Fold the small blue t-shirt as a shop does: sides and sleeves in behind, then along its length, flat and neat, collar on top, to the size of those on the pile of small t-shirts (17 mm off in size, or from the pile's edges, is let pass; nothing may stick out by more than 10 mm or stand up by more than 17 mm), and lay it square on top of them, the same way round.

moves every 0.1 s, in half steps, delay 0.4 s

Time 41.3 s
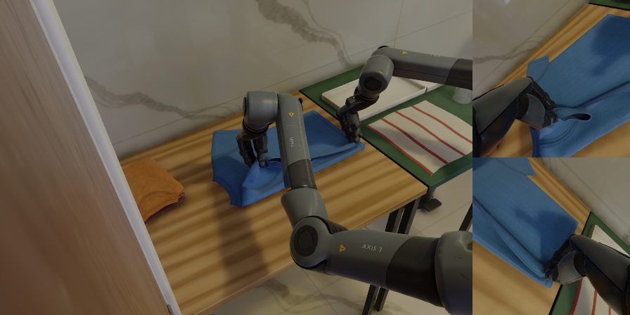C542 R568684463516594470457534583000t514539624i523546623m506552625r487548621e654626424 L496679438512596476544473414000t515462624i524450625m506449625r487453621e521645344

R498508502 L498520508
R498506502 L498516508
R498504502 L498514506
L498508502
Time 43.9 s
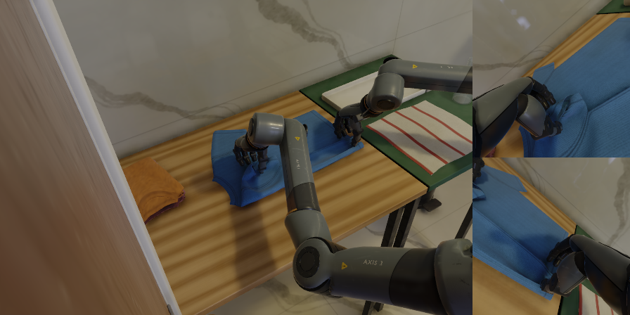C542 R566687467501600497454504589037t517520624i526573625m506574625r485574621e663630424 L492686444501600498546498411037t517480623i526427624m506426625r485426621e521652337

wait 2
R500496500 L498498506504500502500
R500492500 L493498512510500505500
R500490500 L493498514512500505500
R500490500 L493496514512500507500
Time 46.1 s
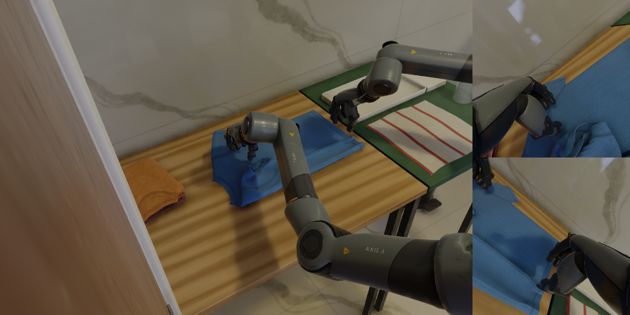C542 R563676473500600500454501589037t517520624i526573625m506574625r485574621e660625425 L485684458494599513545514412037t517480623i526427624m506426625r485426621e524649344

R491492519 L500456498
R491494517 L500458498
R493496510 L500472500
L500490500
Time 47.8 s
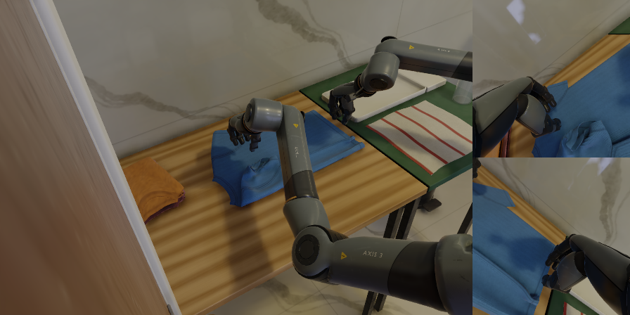C542 R562675475499600502454498589018t517528624i525562625m506564625r486564621e658624425 L489674452495599510546511412022t517474623i525434624m506436625r486435621e521648341

R516516473t500504499i500497499m500499499 L520518469496500498500t500496500i500504500r500503500
R514516473502500500500t501509497i500494498m500498499 L518516471496500498500t499496500i500504500
R511516477t500501500i500500499m500499500 L514514475496500498500t499496500
R509512483m500500501 L511512481t500496500
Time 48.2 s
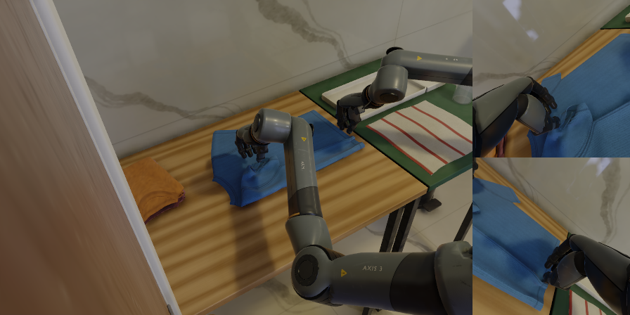C542 R565679468498600503454496589006t517534624i524557625m506558625r486558621e664626425 L494679445496600507546508411013t517470623i525439625m506442625r486441621e520653334

R505512490i500503501 L507510488498500498500t501495499i500503499m500502499
R502512498 L502512496t500499500i500501500m500501500
R500514500 L500514502t500496499i500502499m500501499
R500518500 L500518502t501491497i500505498m500502499
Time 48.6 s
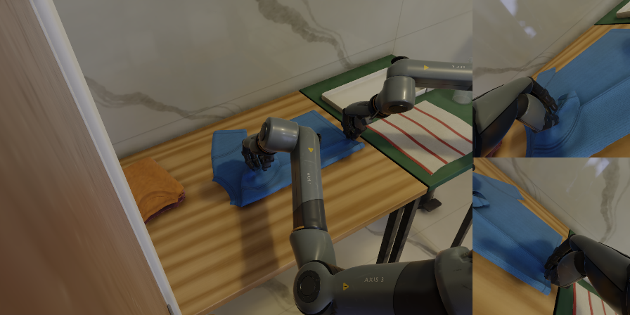C542 R568682463498600505454495589000t517539623i524554624m506556624r487557621e669628425 L497682438497600505546505411005t517465623i524443625m506444625r487443621e520656328

R500518500 L500518500t500500501i500499500m500499500
R500516500 L500518498t500503501
R500516500 L500516500
R500514498 L502512500i500499501
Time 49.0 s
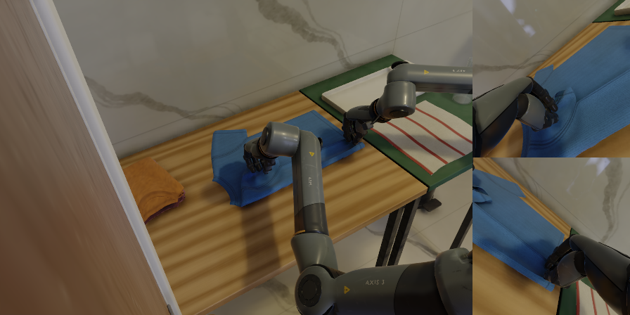C542 R569685462498600504454495589002t517537624i524556625m506556625r487557621e669629424 L498685438498600504546504411000t517461623i524446624m506445624r487443621e521658327

L502508500
hold
hold
Rm500500499
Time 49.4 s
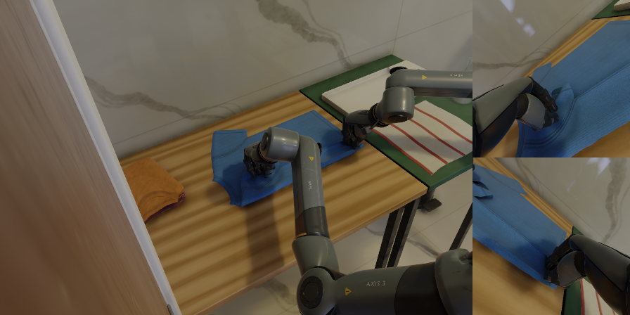C542 R569689462498600504454495589002t517537624i524556625m506556625r487557621e669630424 L498689438498600504546504411002t517462623i524444624m506444624r487443621e521659327

hold
R500502502t500498500i500502500m500503500r500502500 Lt500504501i500496500m500496501r500497500
R498502504t500491500i501509500m500509500r499508500 L498502502t500511501i501489500m500490501r499491500
R498502506t500483499i502516499m500514500r499511500 L498502506t500519500i502482499m500484500r499489500
R498502506t500476499i502519500m500517500r499515500 L498502506t500525499i502476498m500481499r499486500
R498502506t500471498i502519500m500521500r498517500 L498502506t500530498i502481500m500477498r499484500
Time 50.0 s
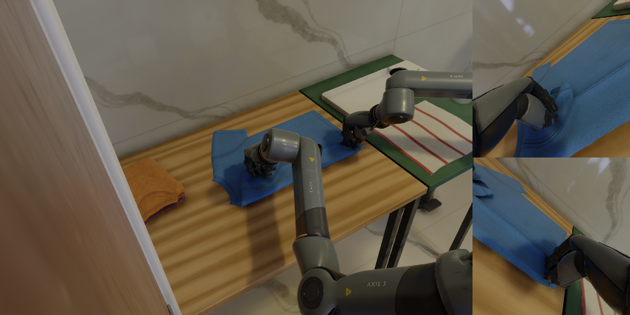C542 R569689462498600504454495589002t517537624i524556625m506556624r487557621e669631424 L498689438498600504546504411002t517462623i524444625m506444624r487443621e522659326

R498502506t500473498m500524499r499514500 L498502506t500532497i501485501m500474498r498480500
R496500506t500493500m500520499r499509500 L498502506t500532495i501487501m500481500r498482501
R496500506t500504501i500502500m500513499 L496502506t501529494i501486500m500487501r498480500
R496500506t500510501m500500501r500502500 L496502506t501520495i501489500
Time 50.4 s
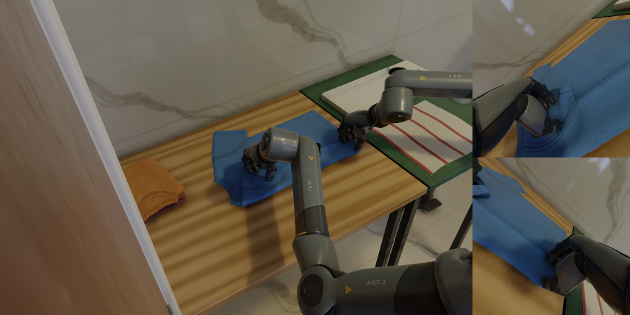C542 R568689463498600504454495589036t517519623i526573624m506571624r485570621e668630424 L498690439498600504546504411039t517480623i526423623m506426624r485430621e522659327

R496498506t500506501m500491501 L498500506t501510498m500497501
R498498506m500490501 L498498506t499492504
R498500506m500493501 L496498506t499485506
R498500506 L496500506t499484505
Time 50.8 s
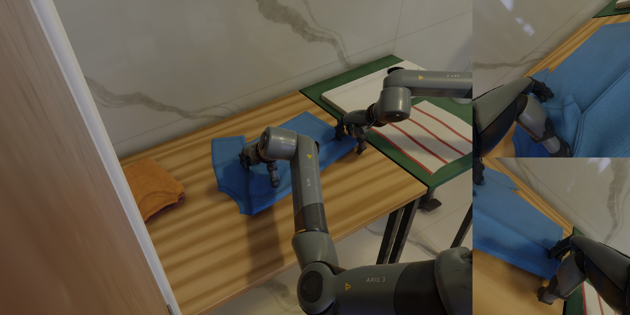C542 R568690464498600504454495589064t517507623i527582625m506594623r484582621e667631424 L497690440498600504546504411096t518518618i528405625m506402624r483406622e522658329

R498500504 L498500506t499488503
R498500504m500499500e498508498 L498500506t500491502
R496500506 L498502506t500493502
R498500508 L496502506t500494501
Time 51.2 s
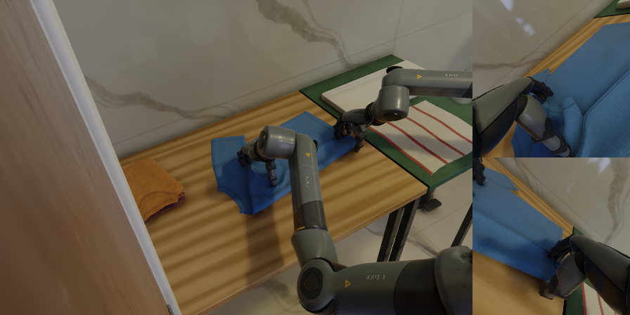C542 R567690465498600504454495589055t517511624i527582625m506584624r484583621e666630424 L496690441498600504546504411096t517514621i528401625m506401625r483401621e522657330

R498500508 L496502506t500495501
R496500506 L498504506
L498504506
R498500502 L496504506t501498501
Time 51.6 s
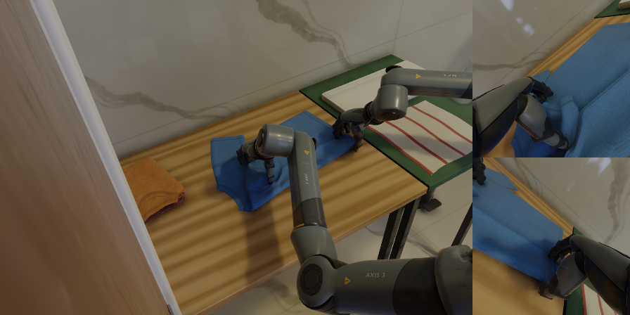C542 R566689466498600504454495589055t517511624i527582625m506583625r484583621e666631424 L496689442498600504546504411088t517505624i528401625m506401625r483401621e522657331

L498504506
L498504506
L498504506t501498500
L496504508
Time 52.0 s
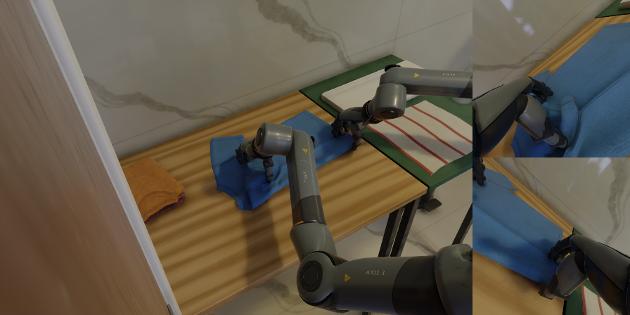C542 R566689467498600504454495589055t517511624i527582625m506583625r484583621e665631424 L495689443498600503546504411086t516504624i528401625m506401625r483401621e522656333

L496504508
L498504506
L498504506
L496502506
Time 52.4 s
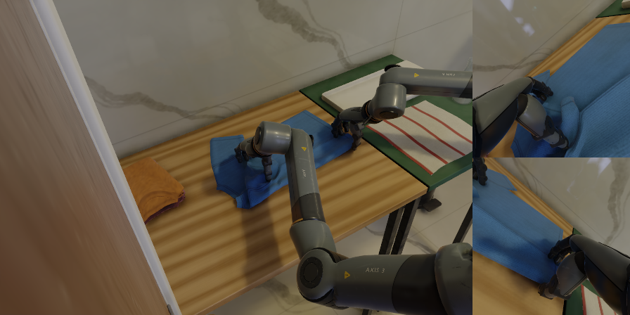C542 R566689468498600504454495589055t517511624i527582625m506583625r484583621e665631424 L494689445498600503546504411088t517505624i528401625m506401625r483401621e522655334

L496504506
L498504506t500497501
hold
L498504502
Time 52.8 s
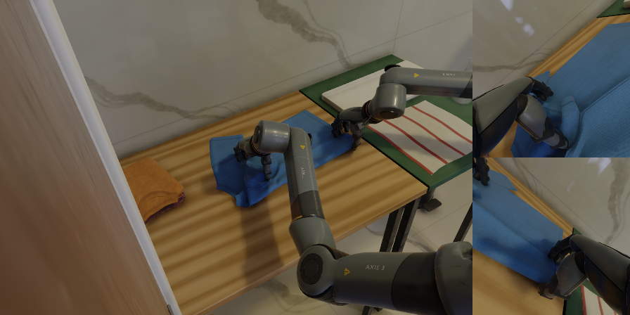C542 R566689468498600504454495589055t517511624i527582625m506583625r484583621e665631424 L494690446499600503546504411088t517506623i528401625m506401625r483401621e523655335

L498504502
hold
hold
hold
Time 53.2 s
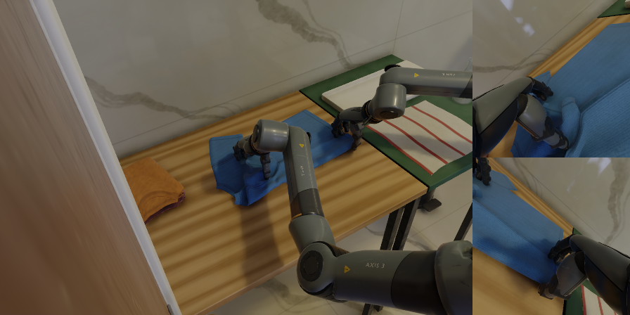C542 R566689468498600504454495589055t517511624i527582625m506583625r484583621e665631424 L493689447498600504546504411088t517506624i528401625m506401625r483401621e523654336

R500494500t500505500i500495500m500495500r500495500 L500496500t500494500i499506500m500505500r500505500
R500486500 L500488500t500489500i499511500m500511500r501511500
R500482502i500495500m500495500r500495500 L500484500t500489500i499512500m500512500r501512500
R500482500t500506500i500497500m500498500r500495500 L500480500t500490500i499511500m500512500r501512500
R500482498t501518497i499490499m500495499r500495500 L500480500t500493500i500501500m500507500r500506500
R500482502t502528493i499485497m500492498r500495500 L500478502t500488500i500506500m500503500r500505500
